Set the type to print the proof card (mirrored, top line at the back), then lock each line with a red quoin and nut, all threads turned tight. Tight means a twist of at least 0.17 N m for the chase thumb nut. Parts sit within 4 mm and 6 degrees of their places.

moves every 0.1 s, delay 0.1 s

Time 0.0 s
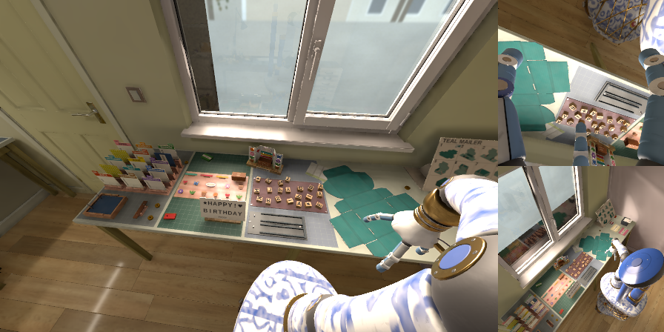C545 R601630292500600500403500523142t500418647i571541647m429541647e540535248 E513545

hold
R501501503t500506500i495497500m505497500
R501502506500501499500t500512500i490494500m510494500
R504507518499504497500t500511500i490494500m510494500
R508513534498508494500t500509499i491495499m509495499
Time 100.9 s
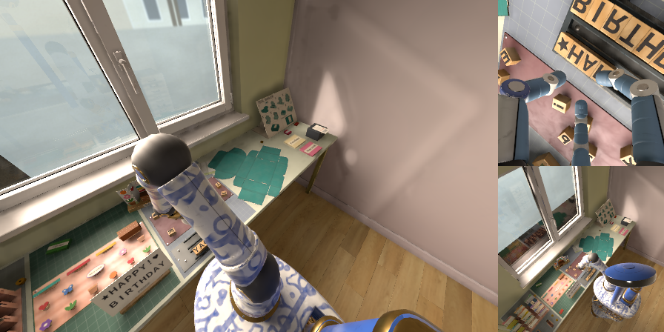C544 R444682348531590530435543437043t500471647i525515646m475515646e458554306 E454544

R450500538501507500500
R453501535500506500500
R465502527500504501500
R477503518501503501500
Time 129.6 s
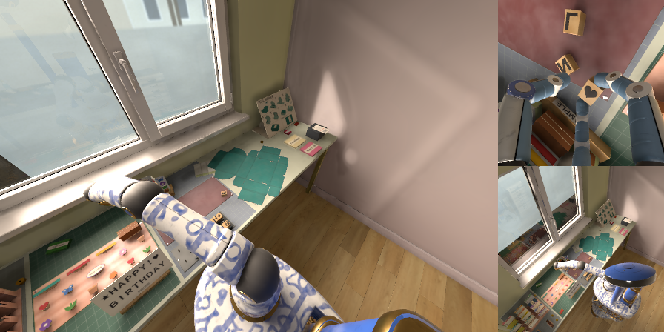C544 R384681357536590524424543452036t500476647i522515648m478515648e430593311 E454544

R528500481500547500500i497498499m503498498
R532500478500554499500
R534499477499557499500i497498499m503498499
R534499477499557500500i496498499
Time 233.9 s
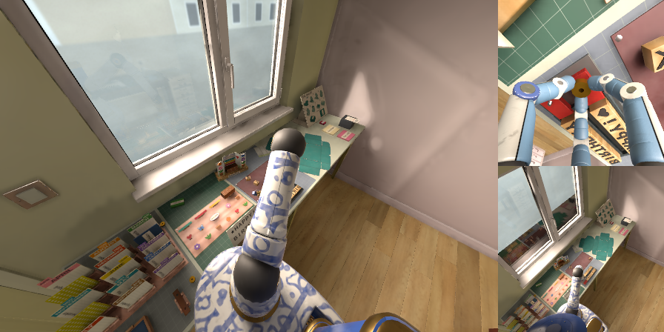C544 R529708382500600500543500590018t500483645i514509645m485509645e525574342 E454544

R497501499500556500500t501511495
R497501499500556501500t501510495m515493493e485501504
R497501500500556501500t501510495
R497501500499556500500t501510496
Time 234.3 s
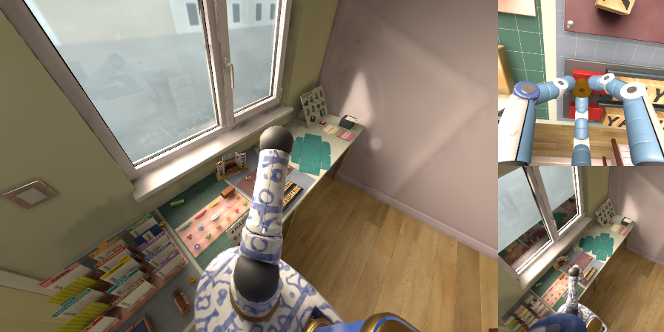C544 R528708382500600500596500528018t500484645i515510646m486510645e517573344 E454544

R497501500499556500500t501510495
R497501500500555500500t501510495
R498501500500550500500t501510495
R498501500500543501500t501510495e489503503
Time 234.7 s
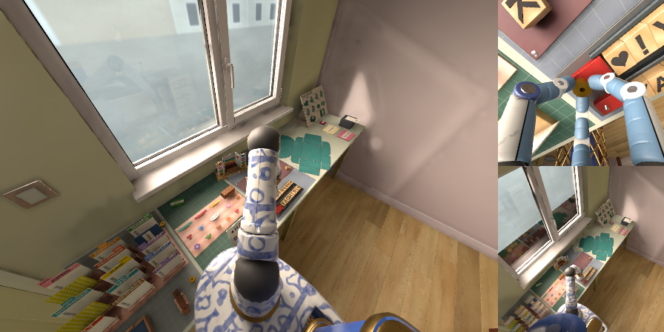C544 R528708383500600500586500448018t500484645i516509646m487510645e509574346 E454544

R498501500500532501500t502510495i483490490
R498501500499521500500t502510495m513491492
R498501500499510500500t502510495
R498501500500503500500t502510495
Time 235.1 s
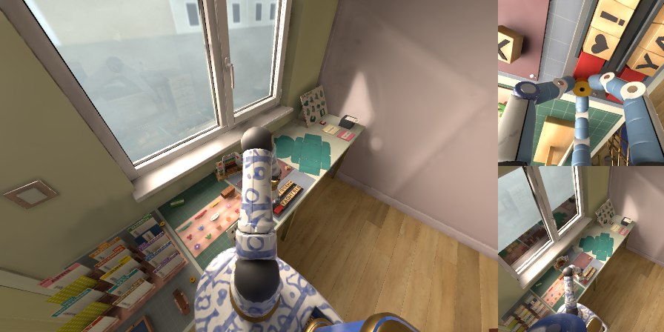C544 R528708383500600500556500417018t500484645i516509646m487509645e504575347 E454544

Rt502510495
Rt502510495m513492493
Rt501507497i487492493m510494495
R498501500500497501500t500503499i495497498m503498498
R499501500500494501500t500499500i501500500m499500500
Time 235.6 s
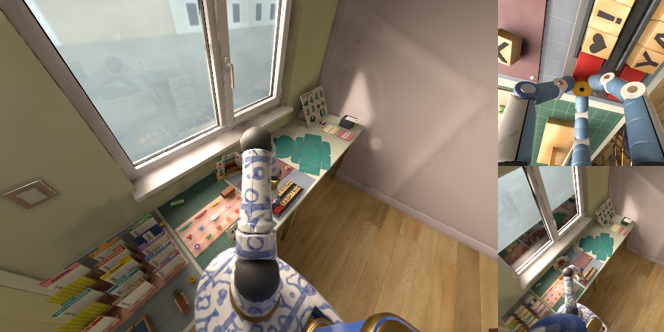C544 R528708383500600500555500416018t500483645i516509646m487509645e504575347 E454544

R499500500500488500500t500499500i501500500m499500500
R500499499500481500500t500498500i501500500m499501500
R501499500500471500500t500497500i502500500m499501500
R501499500500460500500t500495500i504502500m495503500
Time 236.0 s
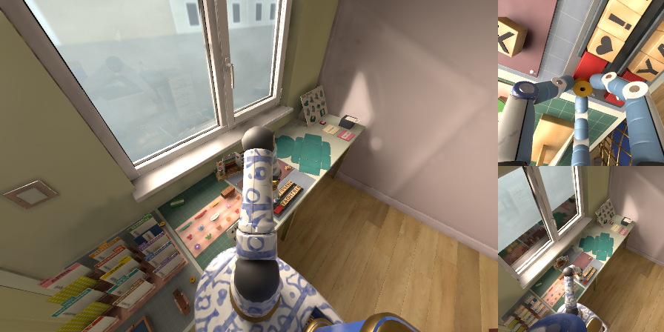C544 R529707382500600500568500427023t500482646i518511646m485510646e506574347 E454544

R500500500500452500500t500495500i504502500m494503500
R500500500500447500500e521498496
R501499500500446500500t500497501m497501501
R501499500500446500500
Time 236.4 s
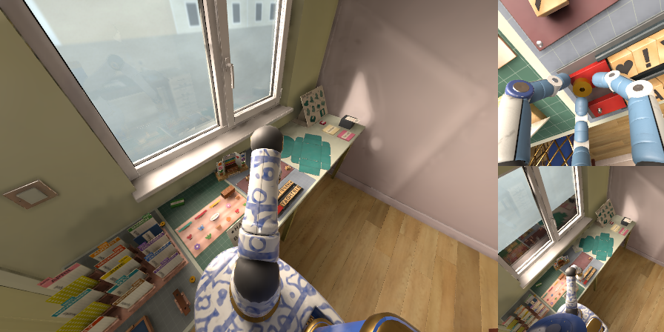C544 R529707382500600500599500487033t500476646i522512646m479513646e512573345 E454544

R500500500500445500500
R499500501500445500500
R500500500500446500500
R500500500500446500500
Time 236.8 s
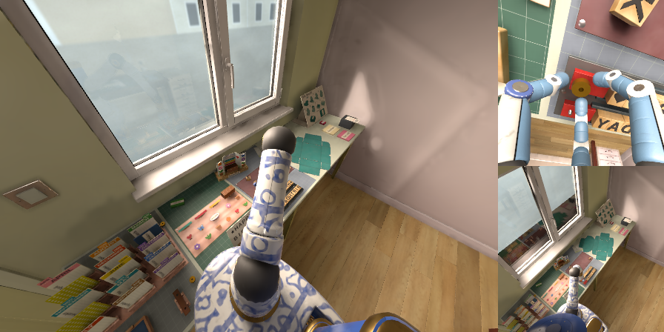C544 R528707383500600500577500564035t500475647i522513646m478513647e520573343 E454544

R500500500500445500500
R499500500500445500500e521503494
R499500500499446500500
R500500500500446500500
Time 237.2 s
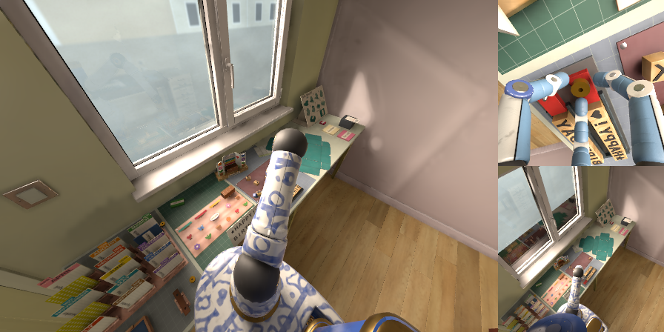C544 R528707383500600500505500600035t500474647i522513646m478513647e528574341 E454544

R500500500500446500500
R500500499500446500500
R500500500500445500500
R500500500500445500500
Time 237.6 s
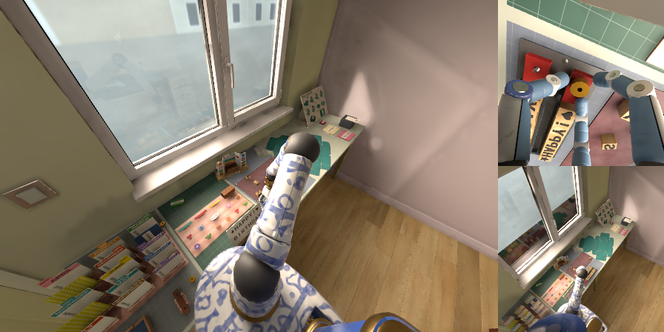C544 R528707383500600500431500572035t500474647i522513646m478513647e536575339 E454544

R500500499500446499500e520509494
R499500499500446500500
R500500500500445500500
R500500500500446500500
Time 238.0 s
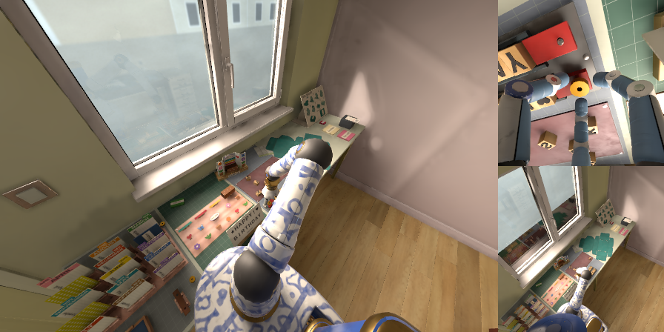C544 R528707382500600500400500498035t500474647i522513646m478513647e544579336 E454544

R500500500500450499500
R500501500500456499500t500503500i498499500m502498500
R500501500500466500500t500508500i493496500m507495500
R500501500499477500500t500501500i499499500m502499500e509507497
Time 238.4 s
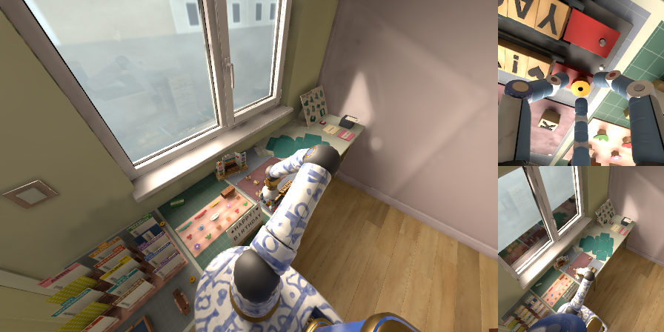C544 R528707382500600500428500431035t500475647i522513646m478513647e550582334 E454544

R500500500500487500500t500506498i493496497m508495497
R500500500500493500500t500504500i497498500m504498500
R500500499500499500500
R500500499500504500500t500500499i499500500m501500500
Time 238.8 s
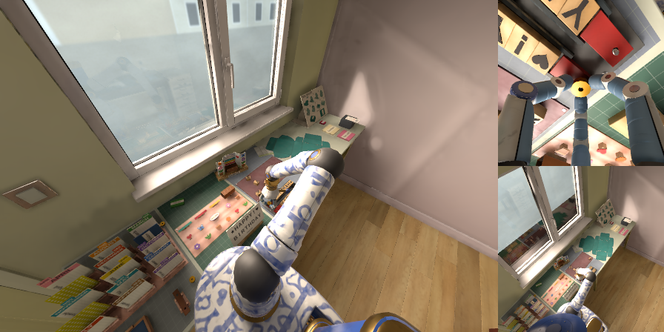C544 R528708382500600500447500415022t500481646i517510646m485509646e552584333 E454544

R500500500500511500500t500506497i493496496m508496496
R500500500500519500500t500511494i487492492m514492491
R500500500500530500500t500509496i490494495m510493494
R500499500500540500500
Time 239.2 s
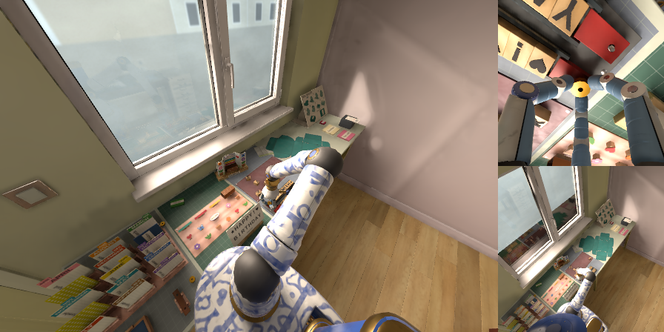C544 R528708382500600500434500425019t500482646i516509645m486509646e551583334 E454544

R500499500500548500500i490495495e488492504
R500499500500553500500t500510495i489494494m511491493
R500499499500555500500t500511495i487493493m512490492
R500499499500556500500t500512494i486492492m513490491
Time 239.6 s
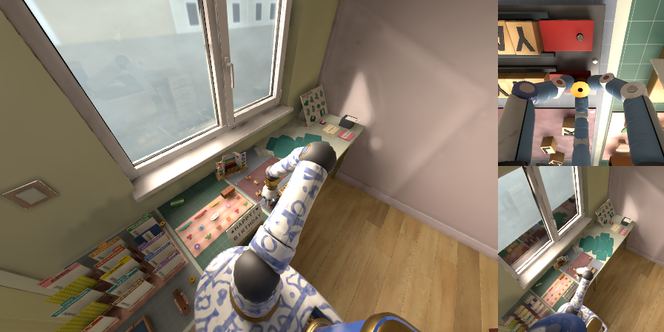C544 R528708383500600500401500483019t500482646i515509645m486509645e545580336 E454544

R500499499500556500500i487492493
R500499500500556500500
R500499499500556500500
R499499499501555500500e484494504
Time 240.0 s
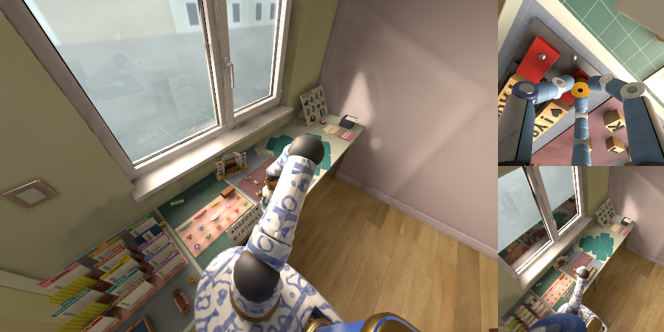C544 R528708383500600500422500562018t500482645i514509645m486509645e537576339 E454544

R499499499500555500500
R499499499500556501500
R499499499500556500500
R499499499500555500500
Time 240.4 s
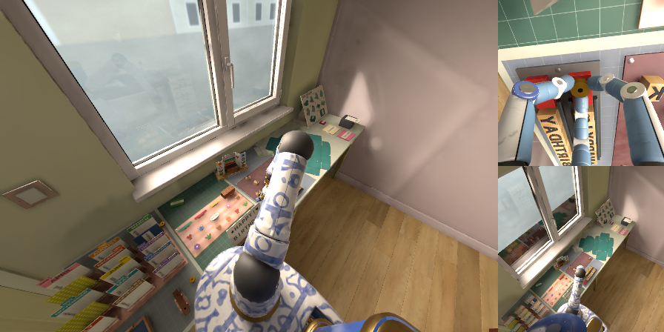C544 R528708383500600500494500600018t500482645i514509645m486509645e530574341 E454544

R499499499500555500500t500511495m513489492
R499499499500556500500
R499499499500556500500
R499499499500555500500
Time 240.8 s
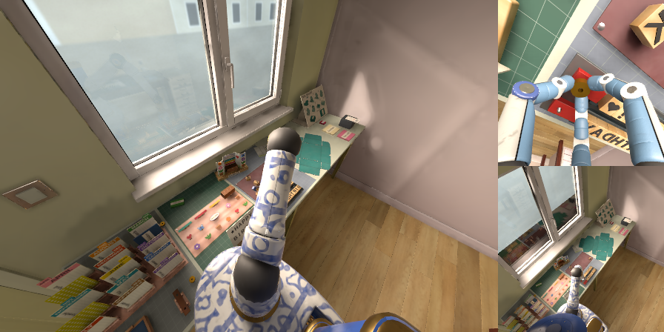C544 R529708383500600500570500571018t500482645i514509645m486509645e521573343 E454544

R499499499500555500500
R498499499500556501500
R498499499500556501500e485500503
R498499500500554500500
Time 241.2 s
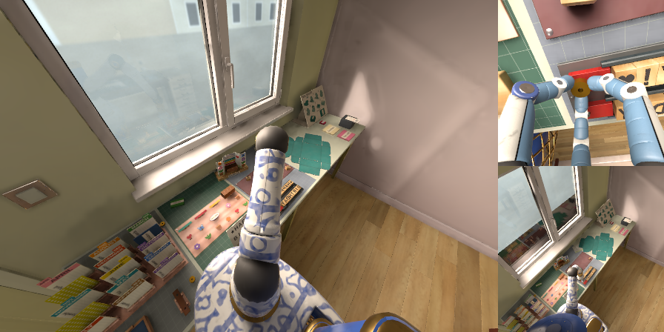C544 R529708382500600500600500496018t500482645i514509645m486509645e514573345 E454544

R498499500499549500500i488490492m513488491
R498499500499543500500
R499499500500532500500
R499499500500520500500
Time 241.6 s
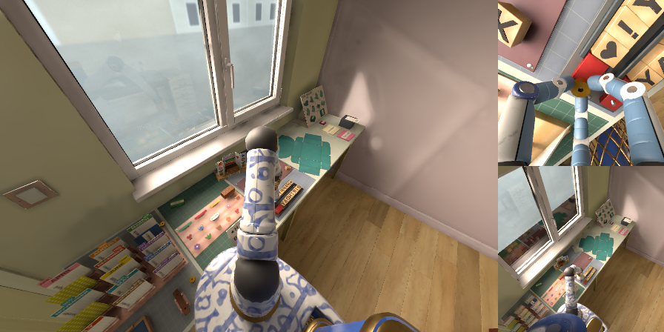C544 R529708382500600500571500429018t500482645i515509645m486509645e507575347 E454544

R499499500500510500500
hold
hold
R499499500500497500500t500509496i490493495m509491494
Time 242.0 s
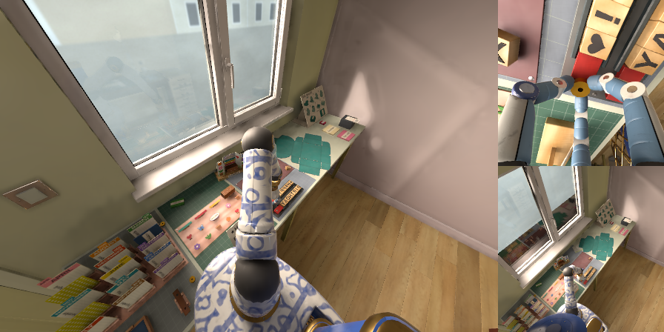C544 R529708382500600500555500416018t500482645i515509645m486508645e505575347 E454544

R499498500500494500500t500503499i497498498m503497498
R499498500500489500500t500499500i501500500m499500500
R499498500500481500500t500499500i501500500m499501500
R500497500500470500500t500498500i501500500m499501500e513496497
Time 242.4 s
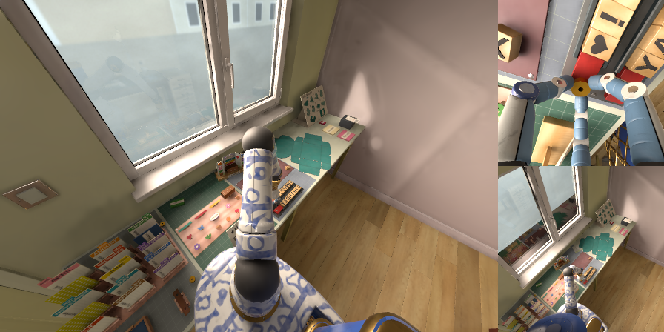C544 R529708382500600500562500421021t500481646i516510646m485509646e505575347 E454544

R500498500500460500500t500498500i502500500m498501500
R500499500500452500500t500496499i503500499m497502499
R500500500500448500500t500498500m498501500
R500500501500446500500t500498500i502501500m497502500
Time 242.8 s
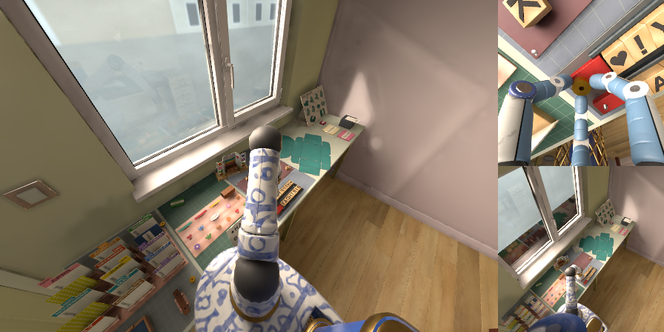C544 R529707382500600500594500467026t500478646i518511646m483510645e511573345 E454544

R501499501500445500500t500498501i502502501m497502501
R500499500500445500500m497502501
R500500500500446500500t500498501i502501501m497501501e521500495
R500500500500446500500
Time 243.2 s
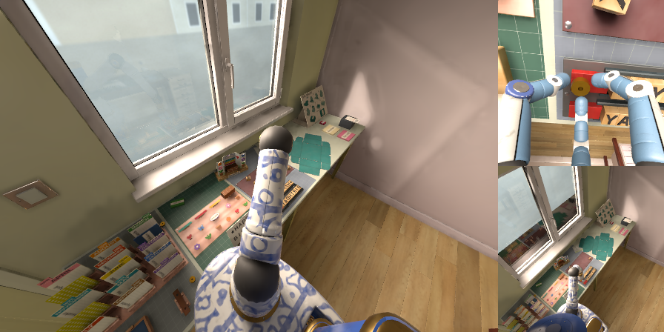C544 R529707383500600500589500546032t500476646i521512646m480512646e518573344 E454544

R500500500500446500500
R500500500500445500500
R500500500499445500500
R500499500499446500500
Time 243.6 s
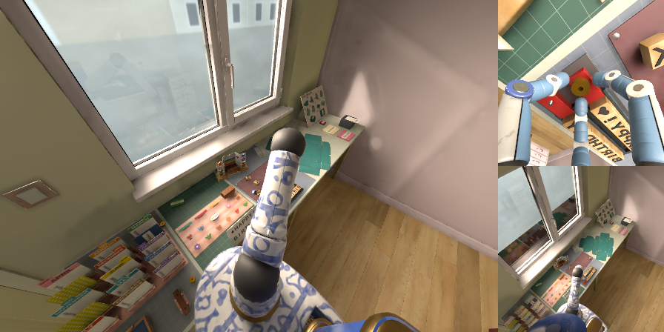C544 R529707383500600500526500597035t500475647i522512646m478513646e526573342 E454544

R500500500500446500500
R500500499500446500500
R499500499500445500500e522506493
R499500500500445500500
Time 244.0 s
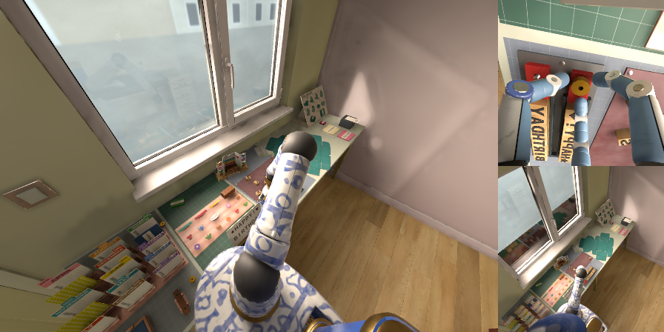C544 R528707383500600500447500585035t500475647i522512646m478513646e533575340 E454544

R500500500500446500500
R500500500500446500500
R500500500500445500500
R500500500500445500500
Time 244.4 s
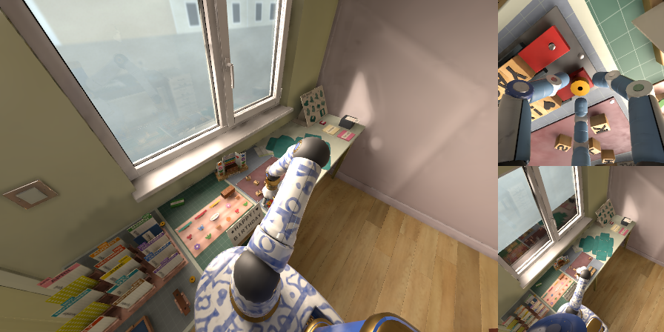C544 R528707383500600500402500519035t500475647i522512646m478513646e542578337 E454544

R500500500500446500500e517510494
R500500499500450499500
R500501499500456499500t500503500i498499500m502499500e514510495
R500501500500467500500t500505500i493496500m507496500
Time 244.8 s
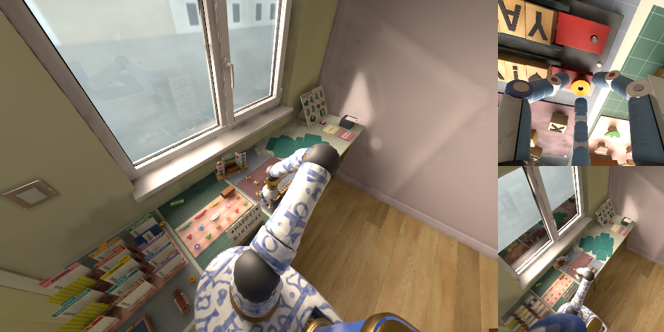C544 R528707382500600500418500443035t500475647i522512646m478513646e549582334 E454544

R500501500500477500500t500506500i494497500m508495500
R500500500500486500500t500505500m504498500
R500500500500494500500t500505500i496498500m504498500
R500500500500500500500t500504498i495497498m505497498
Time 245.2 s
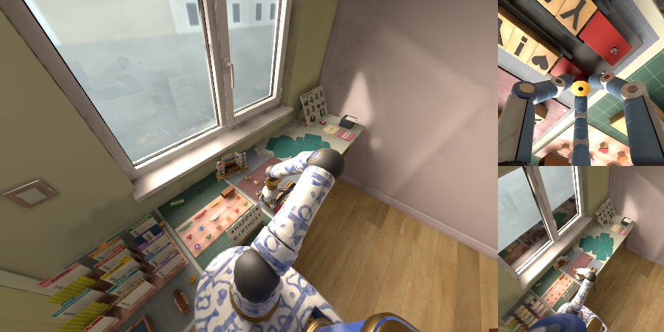C544 R528707382500600500446500416023t500480647i517509647m484509647e553584333 E454544

R499500499500504500500t500508496i489493494m511494494
R499500499500510500500t500512494i485491491m516491491
R500500500500518500500t500510495i488494493m512494493
R500499500500530500500i489495494m510494494
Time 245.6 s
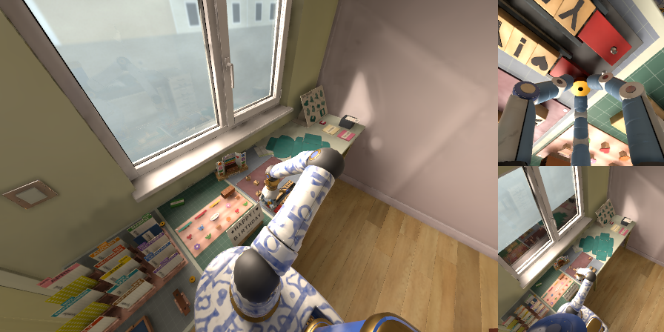C544 R528708382500600500441500419019t500481647i516508646m486508646e552584333 E454544

R500499500500540500500
R500499500500548501500i487495494m511493494
R500499500500553501500t500511495i486494493m513492493e487492505
R500499500500556500500t500512494i484493491m514491491
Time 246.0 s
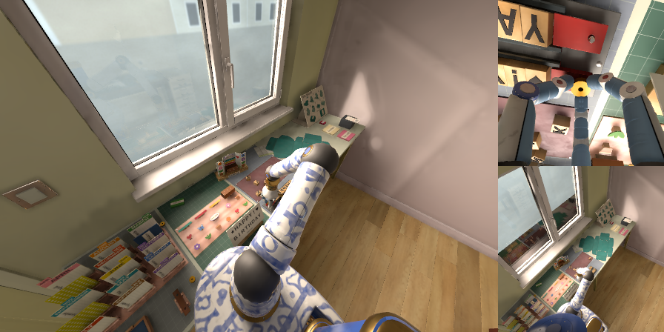C544 R528708382500600500407500464019t500481646i515508646m486508646e547581335 E454544

R500499500500556500500t500513494m515490491
R499499500500556500500i484492491
R500499500500556500500e483493505
R500498500500555500500
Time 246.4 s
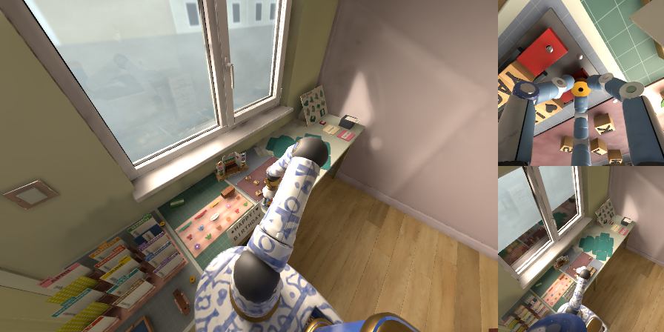C544 R528708383500600500411500545019t500482646i515508645m486508646e539577338 E454544

R500498500500555500500
R500499500500556500500
R500499500500556500500
R500499500500555500500
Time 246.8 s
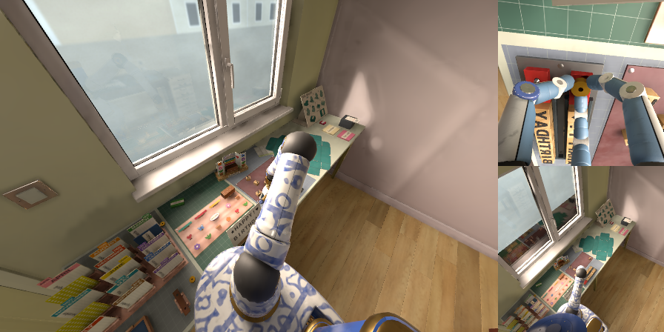C544 R528708383500600500474500596019t500482646i515508646m486508646e531575341 E454544

R500499500500555500500
R500499500500555500500
R500499500500556500500
R499499500500556500500e485498503
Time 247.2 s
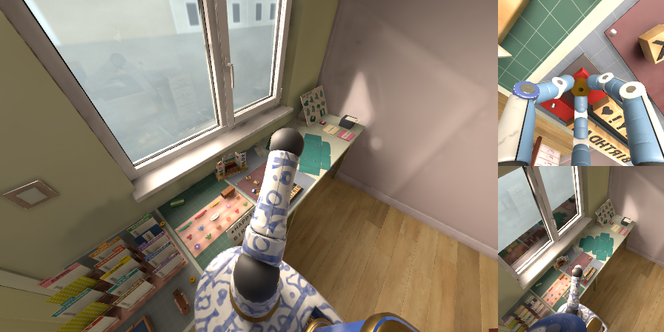C544 R529708383500600500554500584019t500482646i515508645m485508646e523574343 E454544

R499499499500555500500
R499499499500555500500
R499499500500555500500
R499499499500555500500
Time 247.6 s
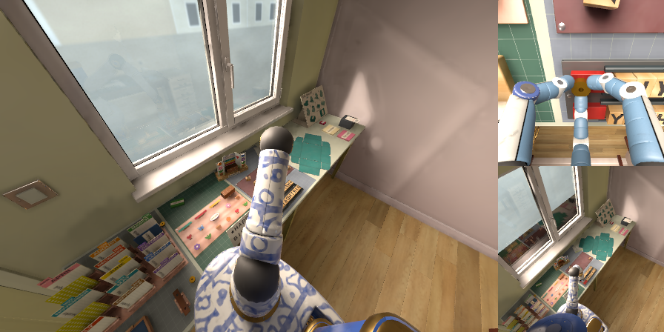C544 R529708383500600500599500516019t500482646i515508646m485508646e516573345 E454544

R499499499500555500500
R499499499500550500500
R499499499500542500500i483493491
R499499499499531500500
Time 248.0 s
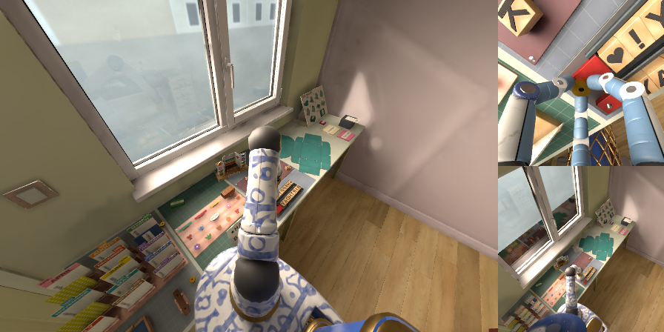C544 R529708382500600500580500440019t500482646i515508646m486509646e509574346 E454544

R499499499499521500500
R499499499500510500500
hold
hold
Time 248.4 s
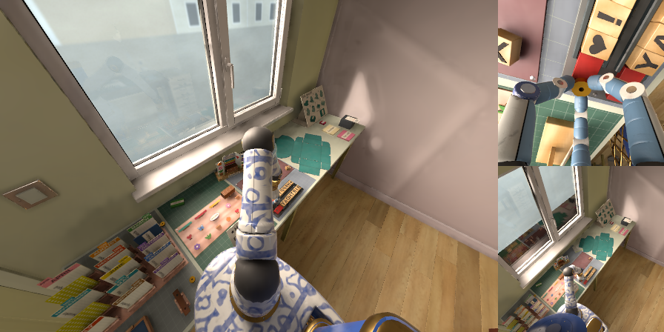C544 R529708383500600500555500417019t500483646i515509646m486508646e505575347 E454544

R500499499500497500500t500506497i491496496m508495496
R500498499500495500500t500499500i499500500m501500500
R500498499500489500500i501500500m499501500
R500498499500481500500t500499500i501501500m499501500e509498498
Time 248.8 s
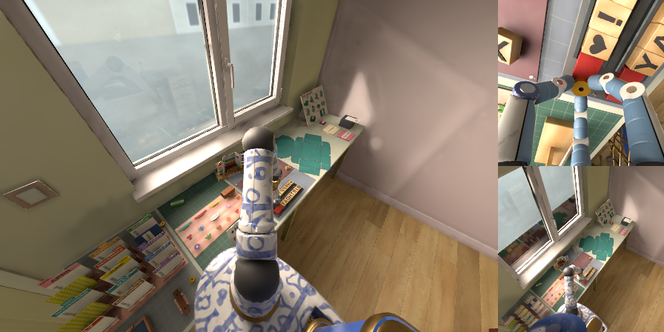C544 R529708382500600500558500418020t500481646i516509646m485508646e505575347 E454544

R500499499500470500500t500498499i501501499m498501499
R501499499500460500500t500497500i502501500m498501500
R501499500500452500500t500495500i505502500m495503500
R501500501500448500500i505502500
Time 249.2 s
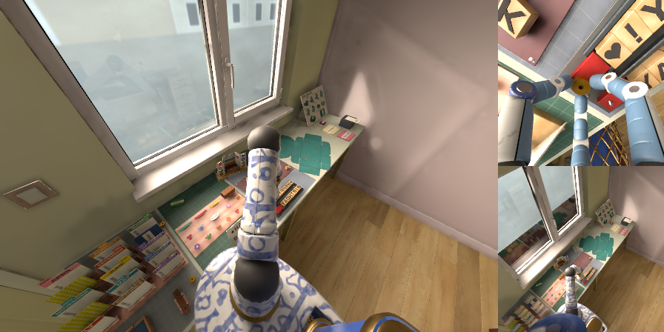C544 R529707382500600500586500449025t500479646i518511646m483510646e510573346 E454544

R501500501500446500500i503501500m496503500e519499496
R500500500500445500500
R500499500500446500500t500499500
R500499500500446500500
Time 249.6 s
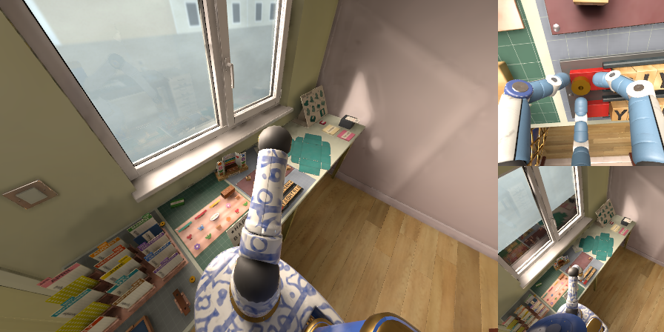C544 R529707382500600500596500527034t500475646i522513646m479513646e517573344 E454544

R500500500500445500500
R500500500500445500500e521502495
R500500500500446500500
R501500500500446500500
